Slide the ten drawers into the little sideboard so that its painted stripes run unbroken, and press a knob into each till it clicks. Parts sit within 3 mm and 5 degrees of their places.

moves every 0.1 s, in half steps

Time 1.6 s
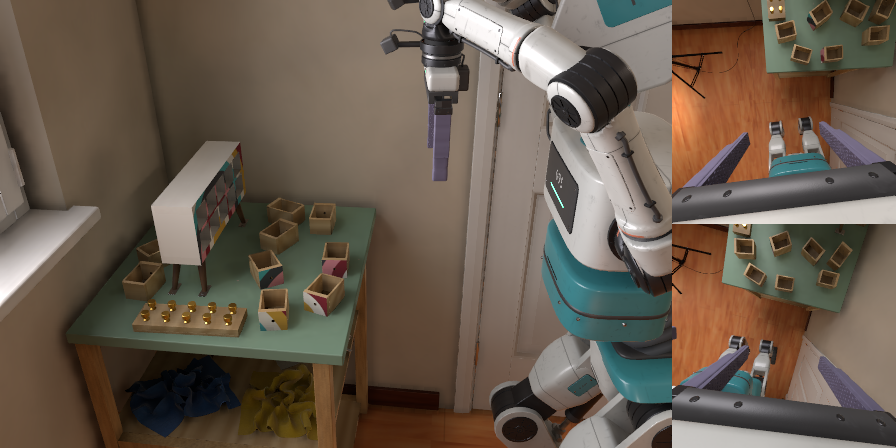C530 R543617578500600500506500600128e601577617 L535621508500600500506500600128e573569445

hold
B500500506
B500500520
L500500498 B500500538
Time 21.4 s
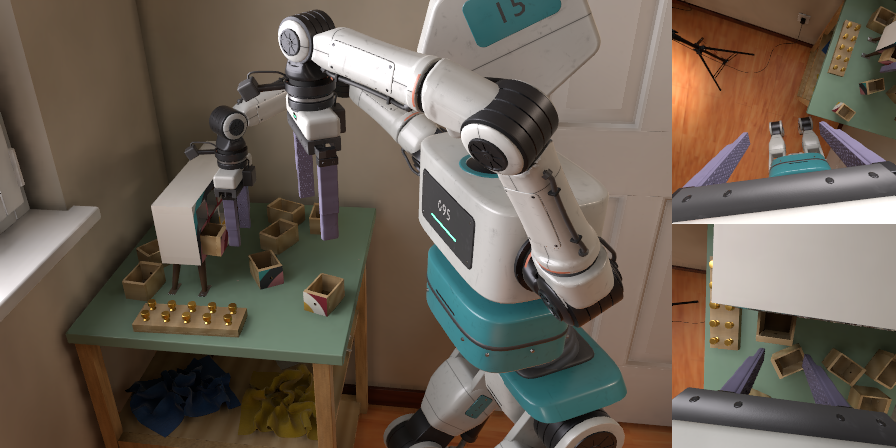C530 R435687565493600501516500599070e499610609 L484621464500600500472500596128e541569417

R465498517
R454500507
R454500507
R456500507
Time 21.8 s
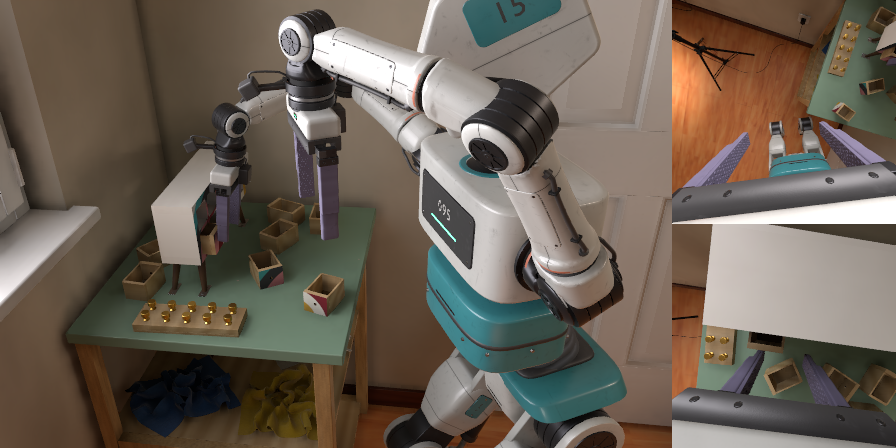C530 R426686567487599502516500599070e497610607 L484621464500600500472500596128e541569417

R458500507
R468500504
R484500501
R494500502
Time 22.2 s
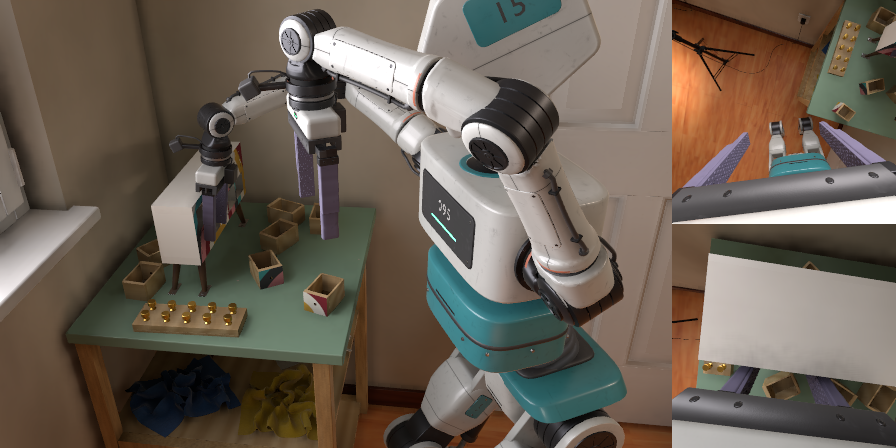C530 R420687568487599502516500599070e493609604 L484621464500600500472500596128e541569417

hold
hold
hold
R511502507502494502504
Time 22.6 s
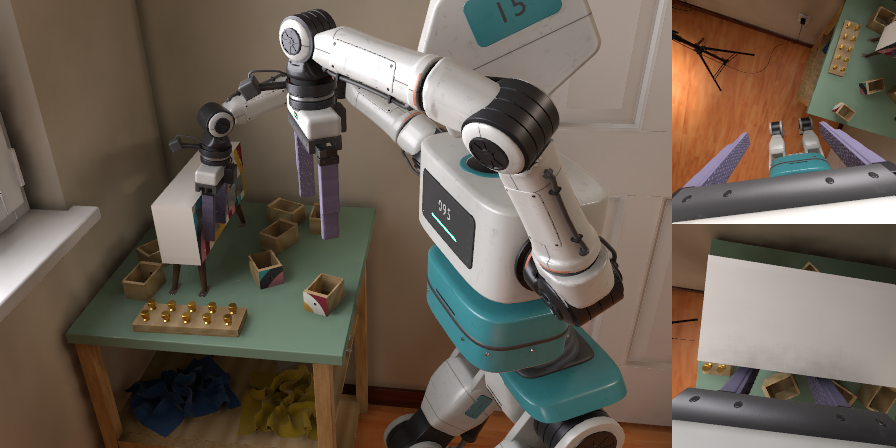C530 R420686569487599502516500599070e493609604 L484621464500600500472500596128e541569417

R525506518502486504500
R547514541500468506500e559546564
R563520564499452508500e587584586
R566524575499444510500
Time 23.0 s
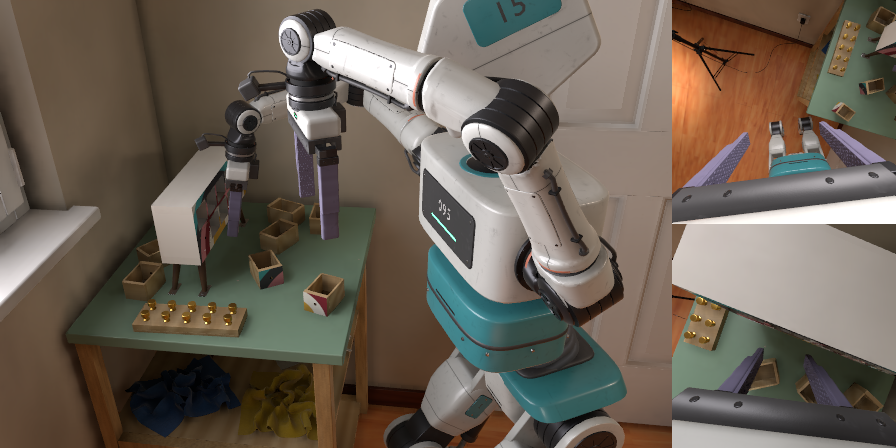C530 R431690579481598497488500599074e506619616 L484621464500600500472500596128e541569417

R564524574499442510500
R564526576499436510500
R573530587497430510500e597652509
R577534593495430508500e592612495
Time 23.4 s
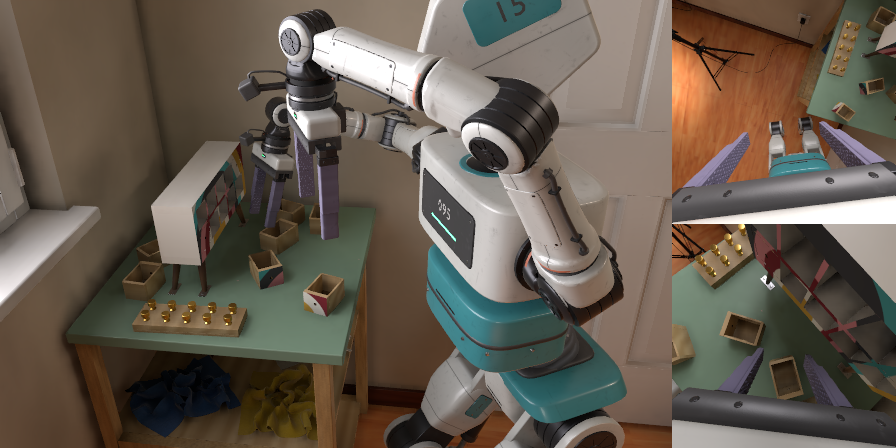C530 R443694594476596485447500585074e528653625 L484621464500600500472500596128e541569417

R573536587494438506500e571574489
R555532564496452506500e547544490
R535526540498470502500
R518516521500484500500
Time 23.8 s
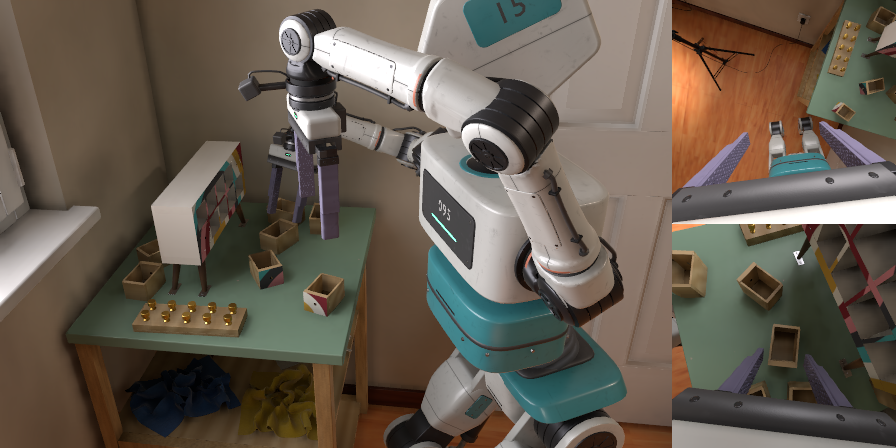C530 R455702609479594473419499559074e539665623 L484621464500600500472500596128e541569417

R507508510
hold
hold
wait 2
R500508500
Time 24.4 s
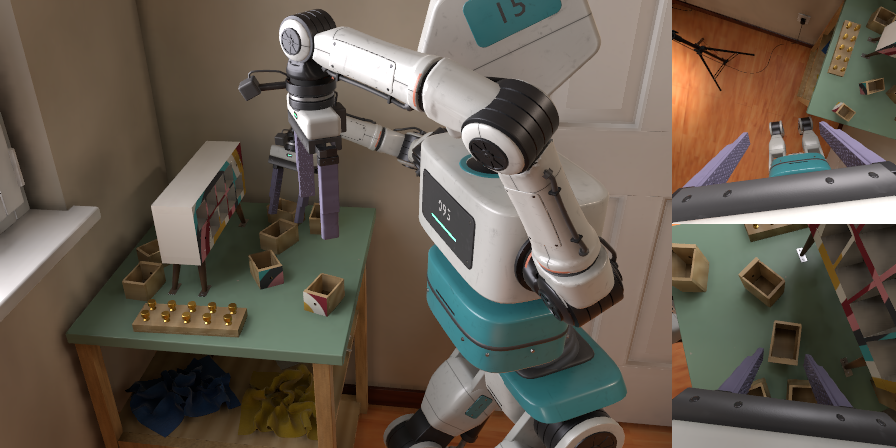C530 R456702610480594473419499558074e540665623 L484621464500600500472500596128e541569417

R500520500
R500536500
R500544500500500498500
R500538500
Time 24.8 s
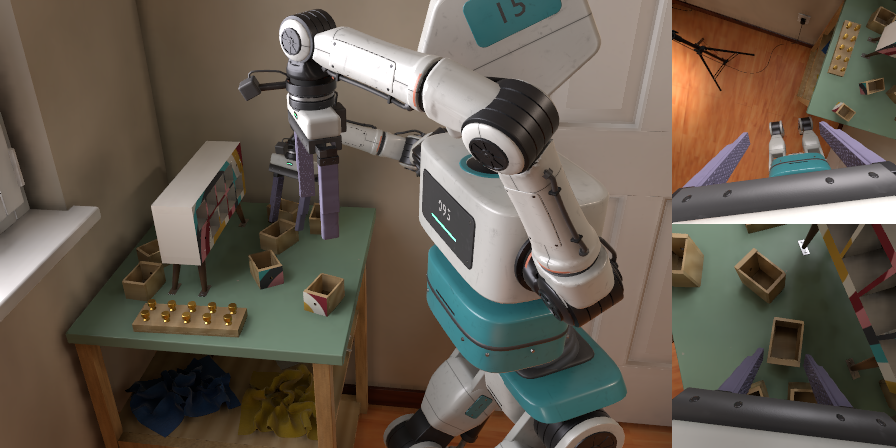C530 R456709610480594473419500558074e541666622 L484621464500600500472500596128e541569417

R500526500500500500460
R500514500500500500460
R500504500500500500460
hold
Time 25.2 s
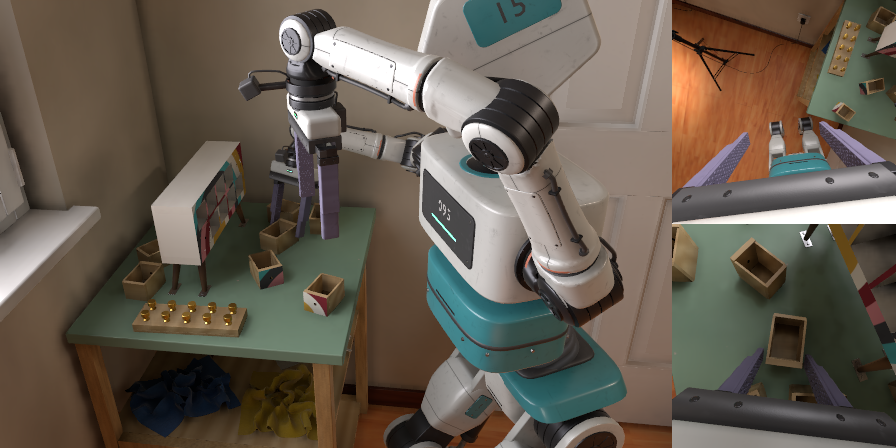C530 R456713610481594473419500558074e542667622 L484621464500600500472500596128e541569417

hold
R500500500500500500460
R500498500500500500490
R498488500500502500490
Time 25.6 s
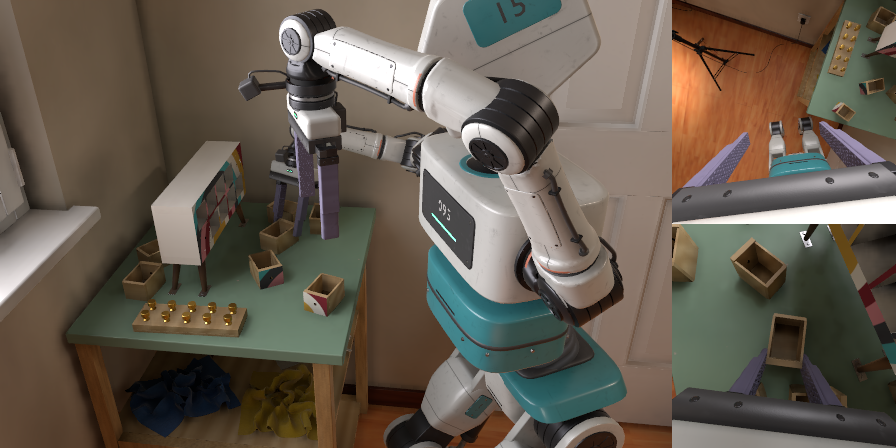C530 R456713610481594473419500558057e542667622 L484621464500600500472500596128e541569417

R496474498500510500490
R492456495500528500500
R487442493500548500500
R481436491500572500500
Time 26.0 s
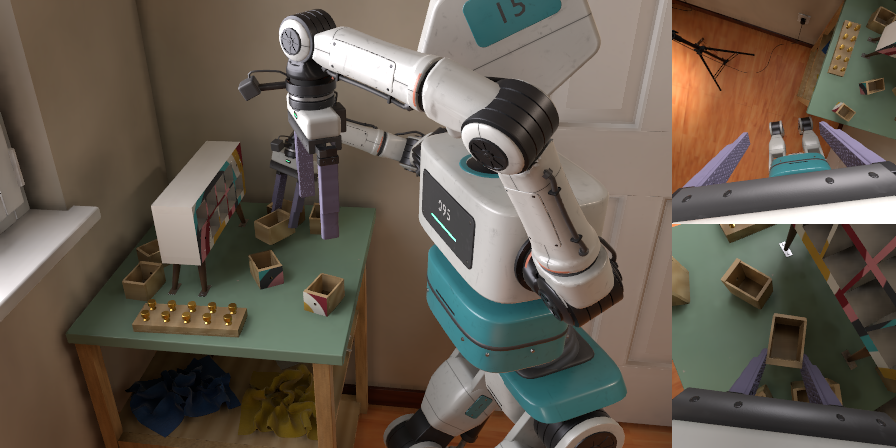C530 R454704609475594478433500574057e541667622 L484621464500600500472500596128e541569417

R477436490500590500500
R475438490498594500500e477476508
R473444492498588500500e467460512
R471460494500568500500
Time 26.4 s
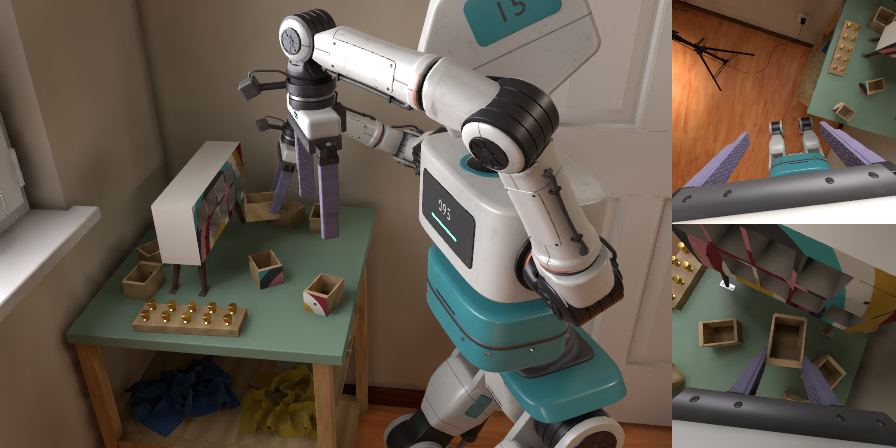C530 R449690607467594498494499600057e536662623 L484621464500600500472500596128e541569417

R470474498500546500500
R474486502498524502500
R480494503498508502500
hold
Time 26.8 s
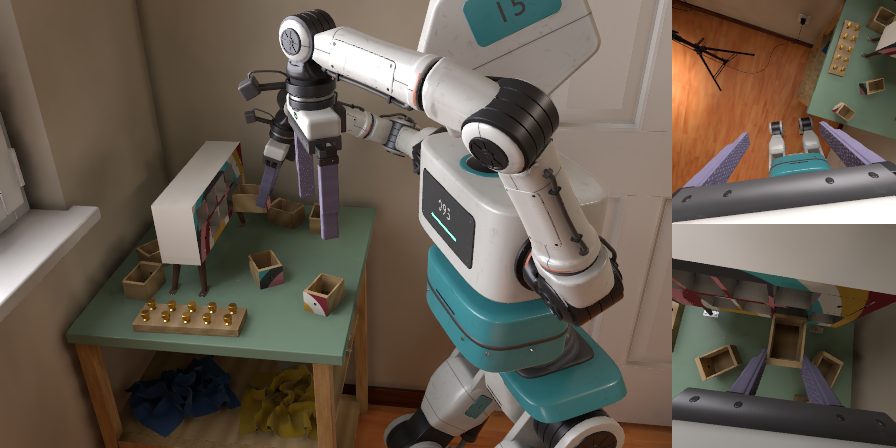C530 R444687607467594506516500599057e530655625 L484621464500600500472500596128e541569417

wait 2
R500500500
hold
R500500498
hold
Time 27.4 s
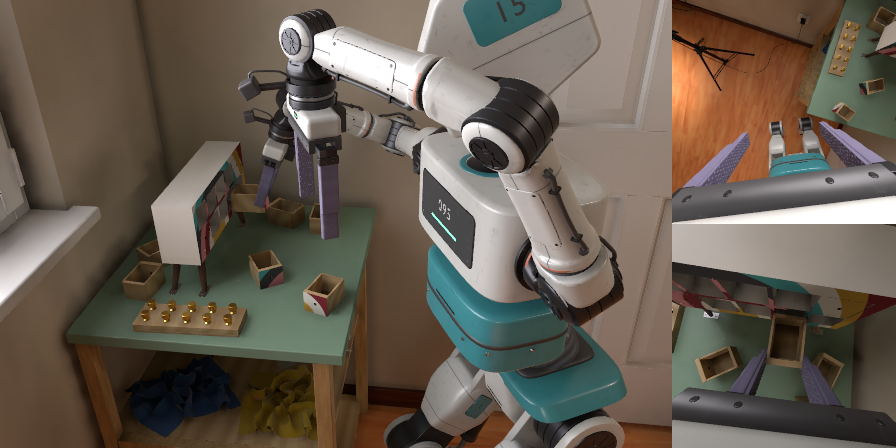C530 R443687607466594505516500599057e530655625 L484621464500600500472500596128e541569417

hold
hold
R496500500
R492500503500502500500
R484500505
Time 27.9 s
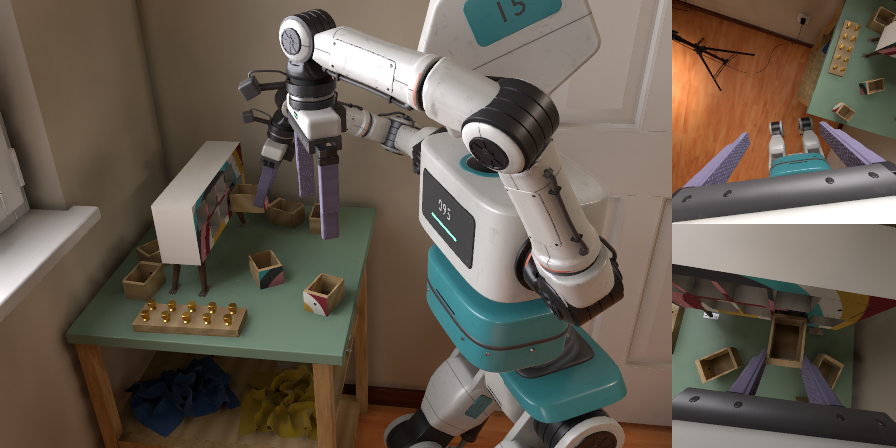C530 R442687607467594506516500599057e529654625 L484621464500600500472500596128e541569417

R476500506
R468500506
R460500507500500500500
R454500507
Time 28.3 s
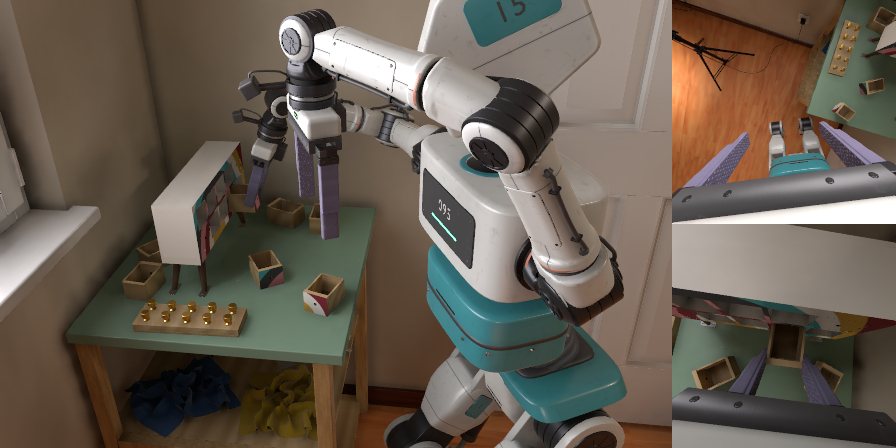C530 R435687608467594505516500599057e525648625 L484621464500600500472500596128e541569417

R452500508
R462500507
R476500504500500500513
R488500503
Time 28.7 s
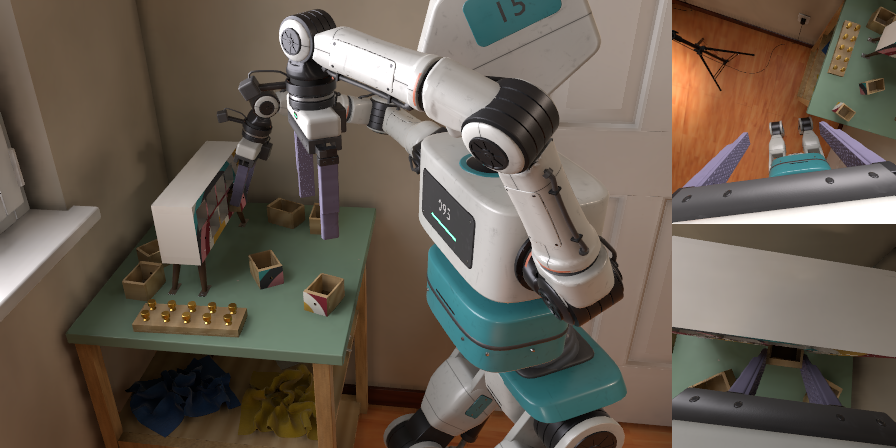C530 R427687609468594505516500599057e520640625 L484621464500600500472500596128e541569417

hold
R500500500
R504500498
R516500497
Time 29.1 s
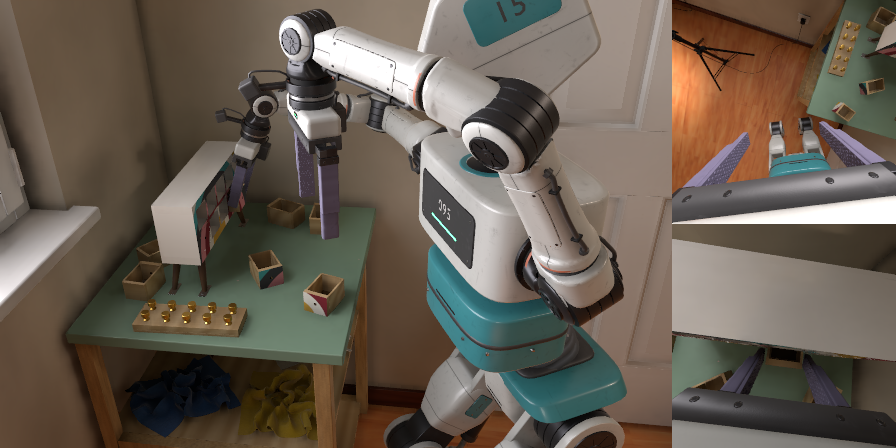C530 R427687609467594506516500599070e520640625 L484621464500600500472500596128e541569417

R530500496
R538500493
R535500489
R518498469
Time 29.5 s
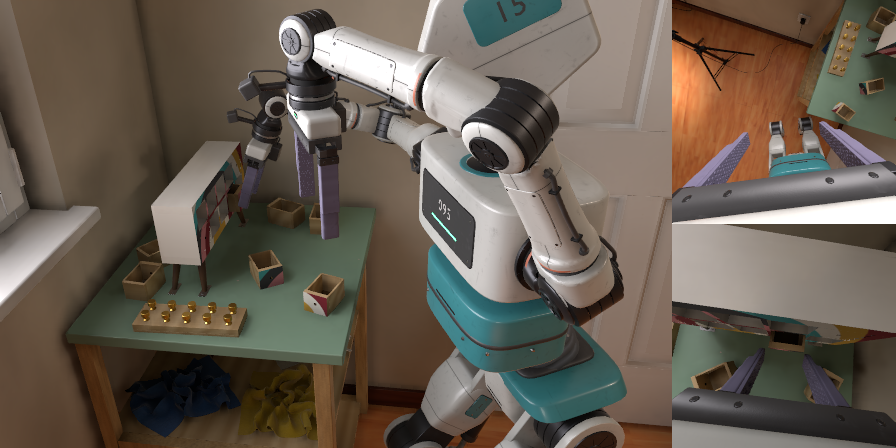C530 R434687608467594506516500599070e524648625 L484621464500600500472500596128e541569417

R498496452
R480496467
R466500495
R460502507
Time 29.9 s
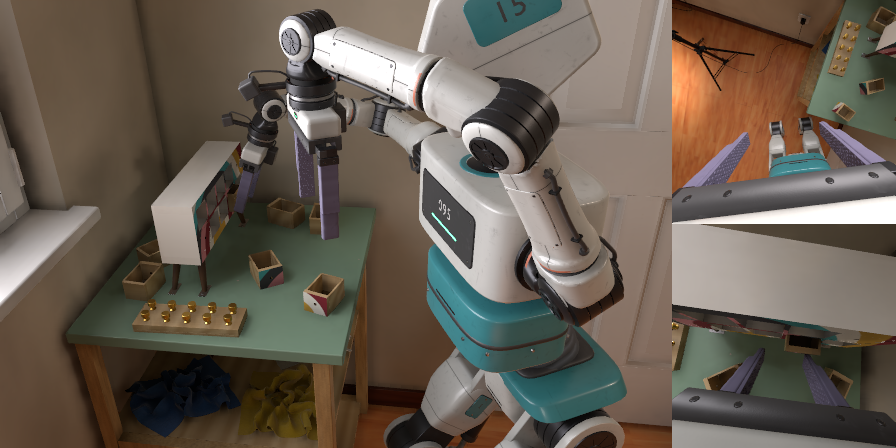C530 R431686602468594506517499599070e520641625 L484621464500600500472500596128e541569417

R462500507
R474498504
R486500501
R494502500
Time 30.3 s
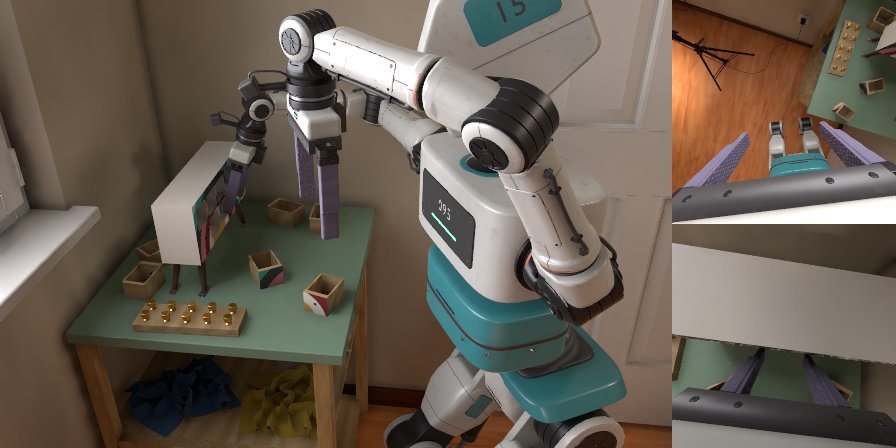C530 R425687602468594506517500599070e517634624 L484621464500600500472500596128e541569417

hold
hold
R506498502500492500504
R512498505500482500500
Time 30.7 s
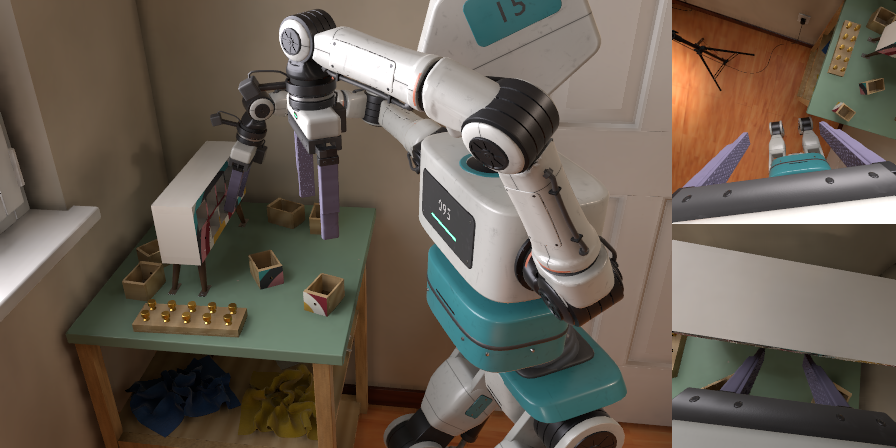C530 R426686603468595504512500599072e517635624 L484621464500600500472500596128e541569417

R521498514500466496500
R528494522502446494500
R530492532501426492500
R529492540503412488500
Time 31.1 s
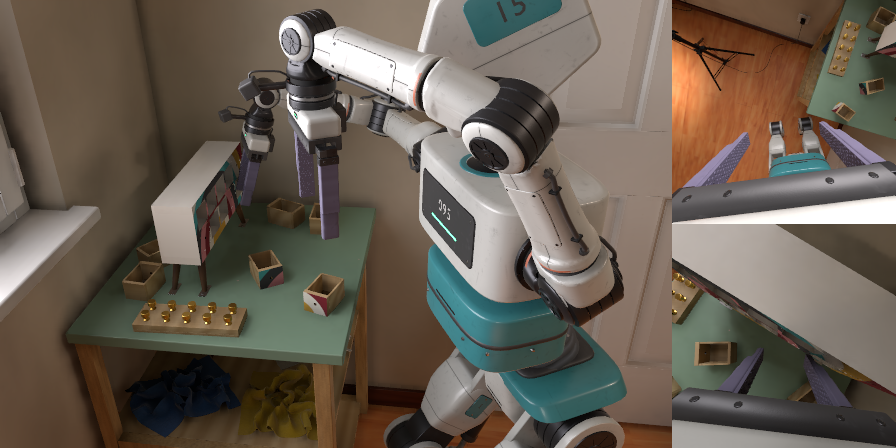C530 R432685609474596491467500595074e521642625 L484621464500600500472500596128e541569417

R529492544507406487500
R529494544509404491500
R529502544510402493500
R527510546512402493500
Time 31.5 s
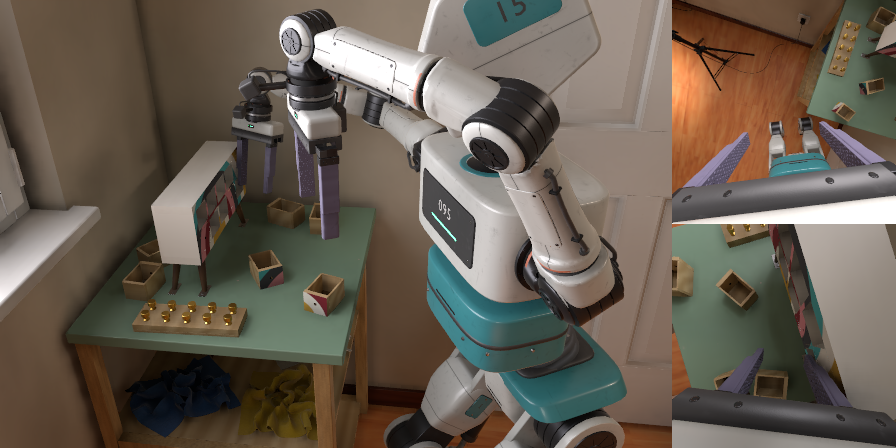C530 R438685618490598483412499548074e518636624 L485621464500600500472500596128e541569417

R523520546514404495500
R523528544514404499500
R521534543514404501500
R519536545514404501500
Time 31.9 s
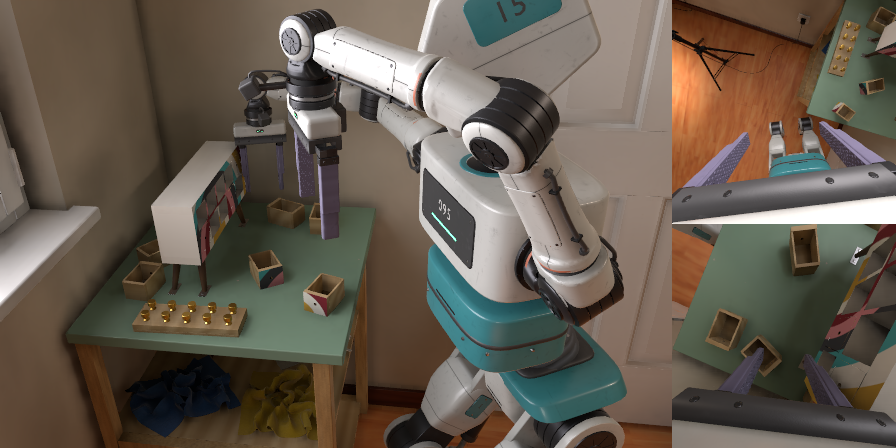C530 R443691628501600490403499478074e516632623 L484621464500600500472500596128e541569417

R517534545512404503500
R517536541510406505500
R519544535508418505500
R512544529508436505500e521538508
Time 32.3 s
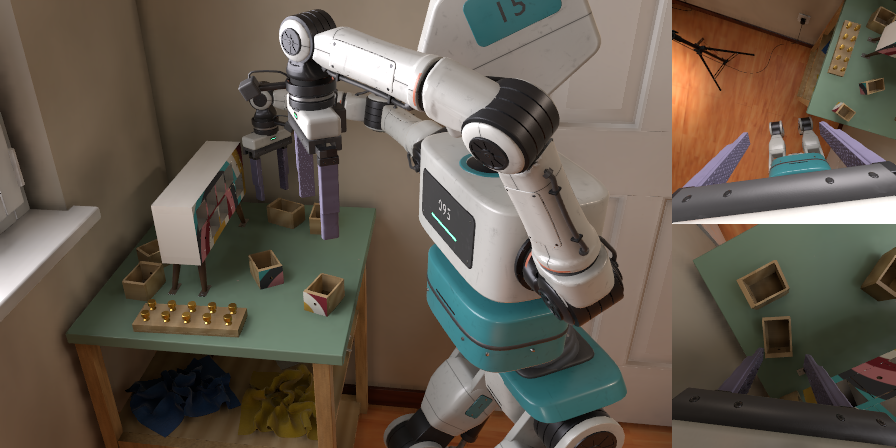C530 R446699637500600498436499423074e519639624 L484621464500600500472500596128e541569417

R505526518506458504500
R505518508502478502500
R500510504
R500504502500498500500
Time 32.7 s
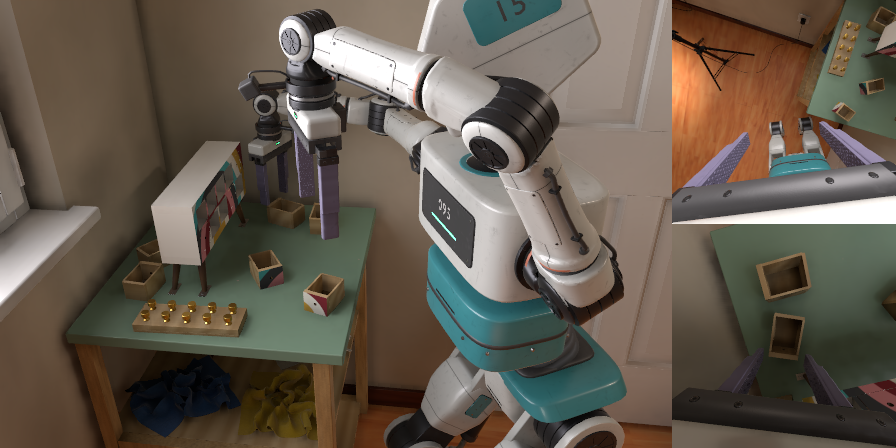C530 R447702639499600500448499414074e521641625 L484621464500600500472500596128e541569417

hold
hold
R502510500
R502520498
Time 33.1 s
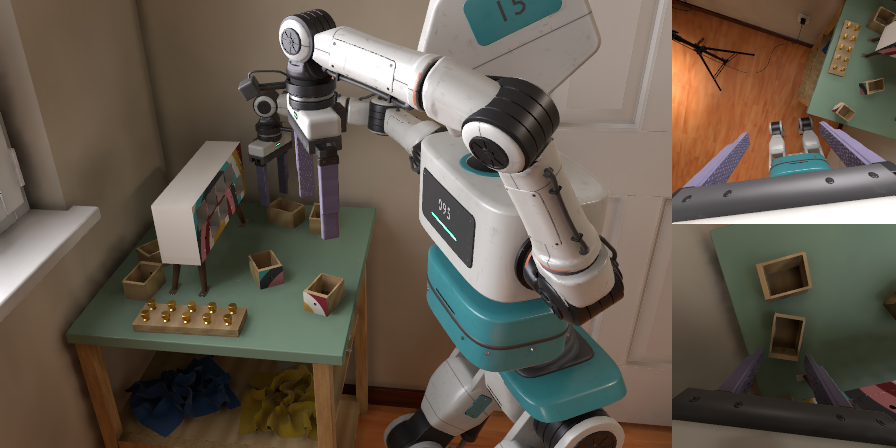C530 R447703639499600500449499414074e521641625 L484621464500600500472500596128e541569417

R502534498
R502542498502502500500
R502538500
R500526500500500500460
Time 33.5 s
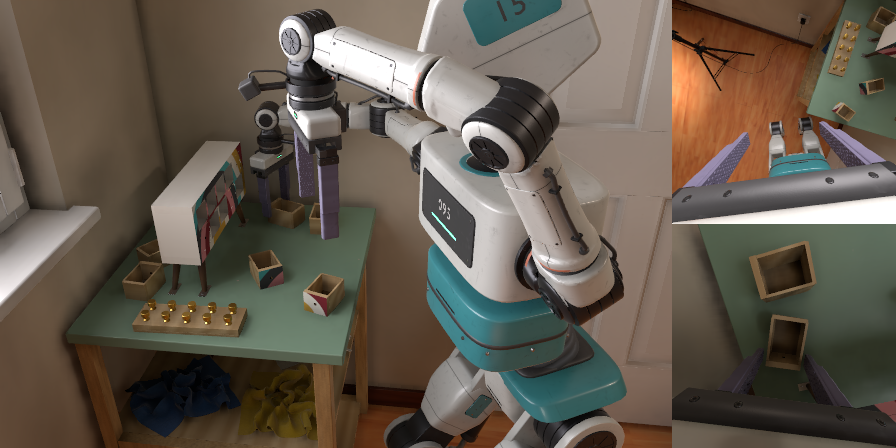C530 R447712638500600501448501415074e521643625 L484621464500600500472500596128e541569417

R500512500500500500460
R500504500500500500460
R500500500
R500500500500500500460
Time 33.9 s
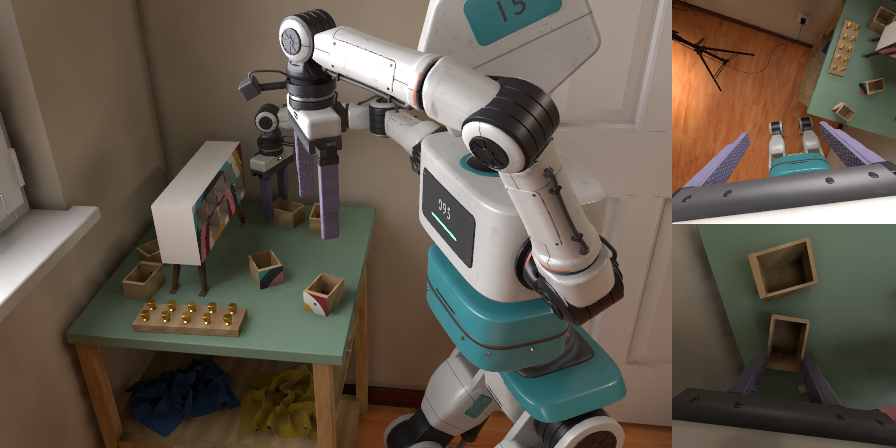C530 R447713638500600501448501415057e521642625 L484621464500600500472500596128e541569417

R500500500500500500490
R500498500500500500490
R500488500500504500490
R500476498500510500500
R501466492500528500500
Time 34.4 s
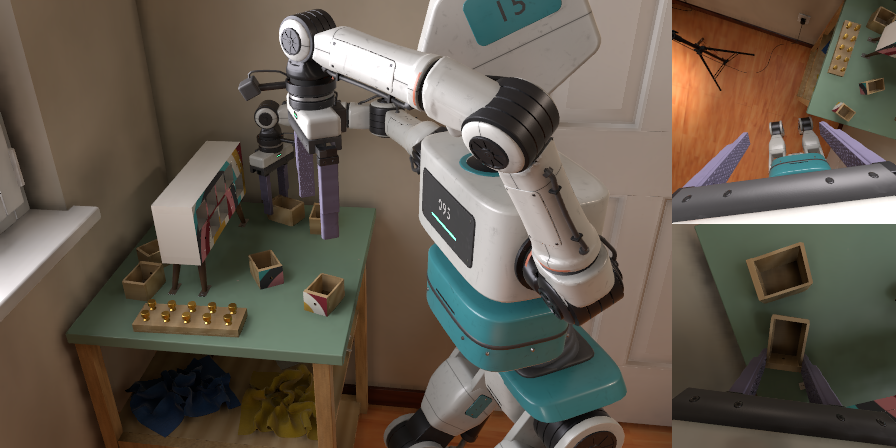C530 R447709638500600501443500418057e521643625 L484621464500600500472500596128e541569417

R501460488500550500500
R505464484500574500500
R507468481500592500500e504502502
R507472479500602500500e506500502
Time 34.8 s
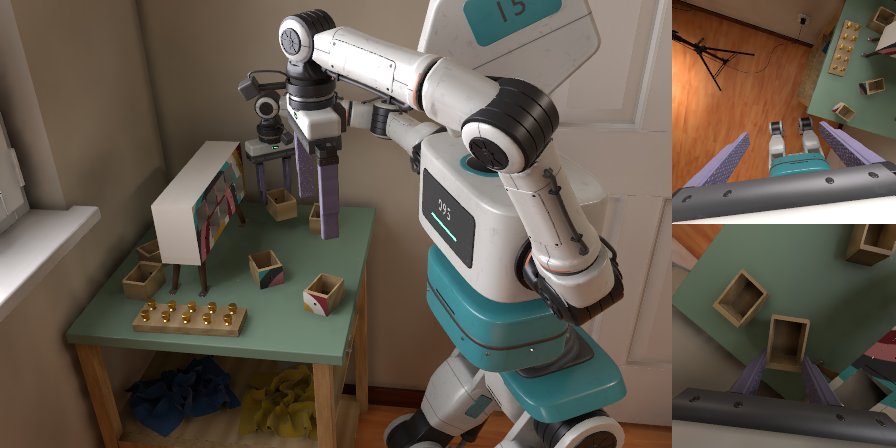C530 R448702634500600501406500465057e523644625 L484621464500600500472500596128e541569417

R506474477500604500500e502498502
R504474478498606500500e500500500
R504474478498606500500
R506474477500606500500
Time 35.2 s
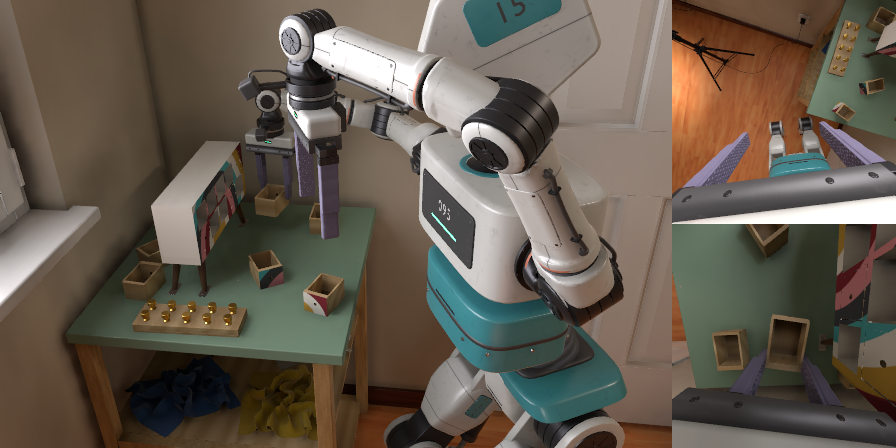C530 R450696629500600501410499543057e523645625 L484621464500600500472500596128e541569417

R507474479500606500500
R507474479498606500500
R504474478498604500500
R502476478498600500500
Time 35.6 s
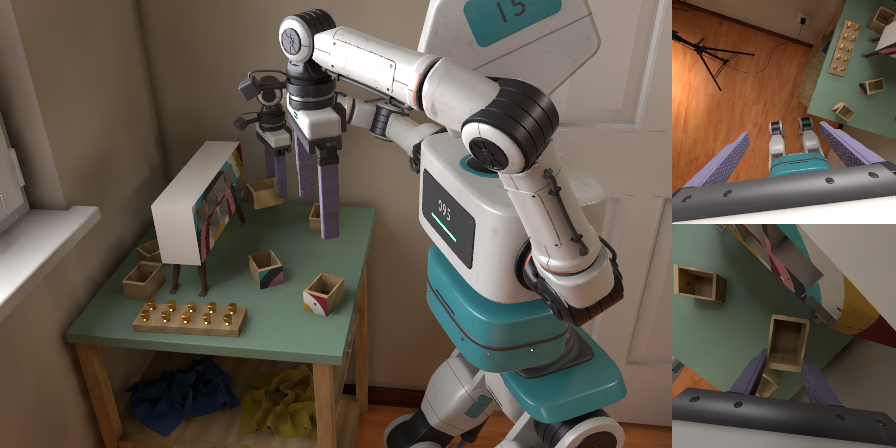C530 R451690625500600501467499594057e523645625 L484621464500600500472500596128e541569417

R499478482500592500500
R489482489500572500500
R481488493498548500500
R480494497498526500500
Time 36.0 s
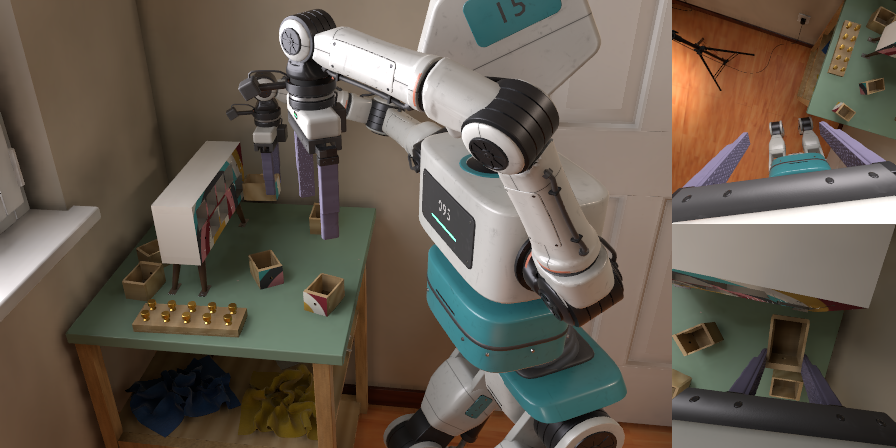C530 R448687622500600500514500599057e520641625 L484621464500600500472500596128e541569417

R482498501
R488500503
hold
hold
R500498500
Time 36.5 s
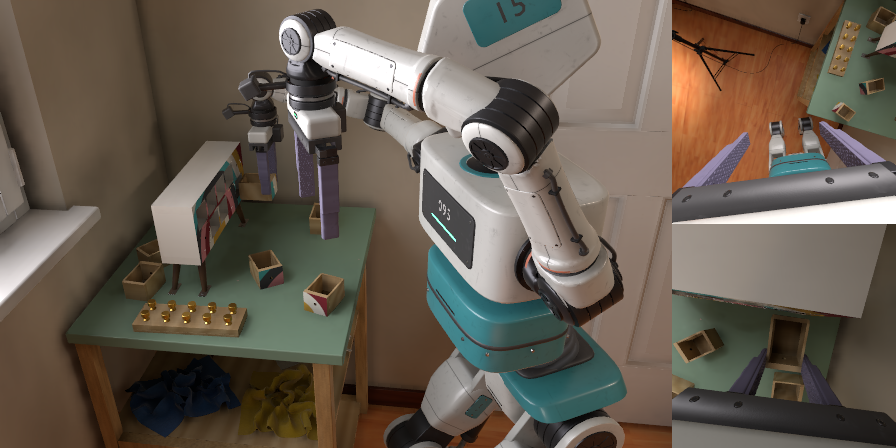C530 R446687623500600500515500599057e519638624 L484621464500600500472500596128e541569417

hold
hold
R496500500500502500500
R492500503
R486500503
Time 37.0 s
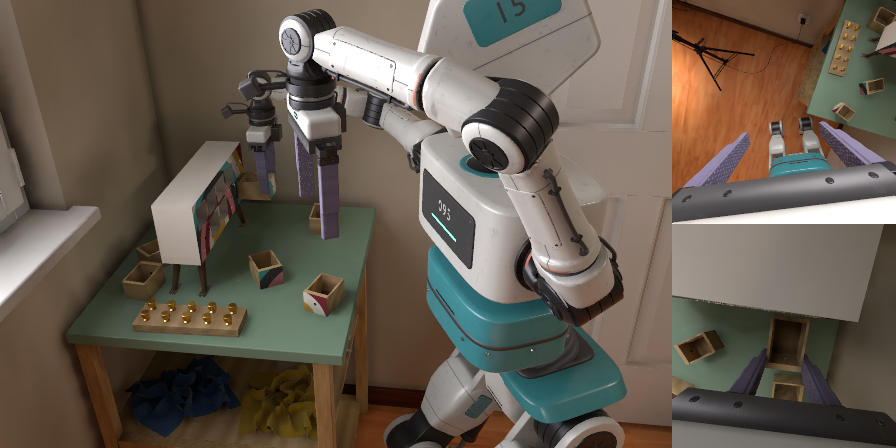C530 R445687623500600500516500599057e518637624 L484621464500600500472500596128e541569417

R478500504
R466500506
R459500509
R453500510
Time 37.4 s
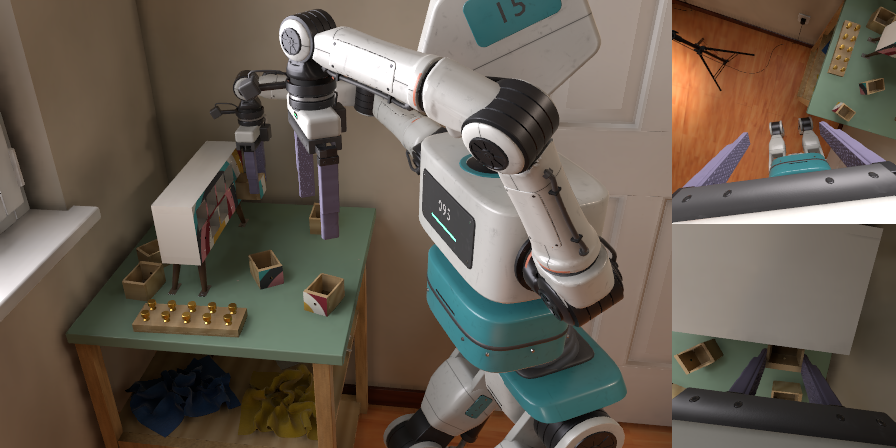C530 R439687624501600500516500599057e513627621 L484621464500600500472500596128e541569417

R452500508e456460473
R460500507500500502500e462476477
R472500504500500502513e475488484
hold
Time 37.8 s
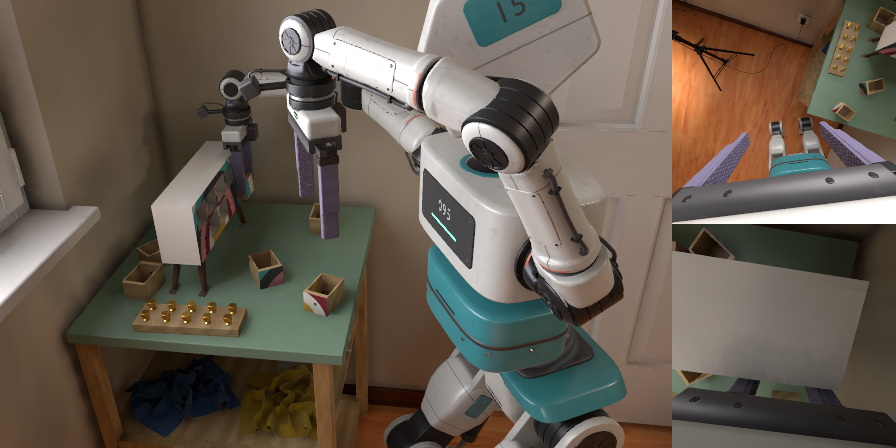C530 R430687625500600500516500599059e504621616 L484621464500600500472500596128e541569417

hold
R500500502
R504500502
R532500496
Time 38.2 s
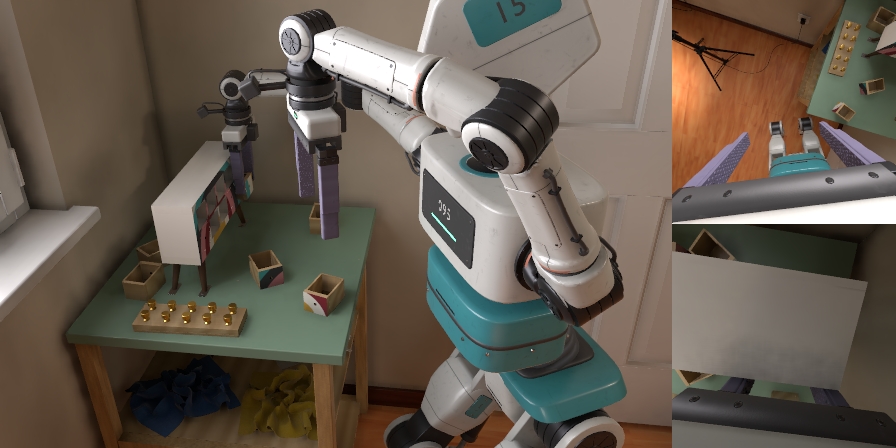C530 R430687626500600500516500599070e505621616 L484621464500600500472500596128e541569417

R555500486500500502500
R538500465501500514500
R504498452504500526500
R480496467503500520500
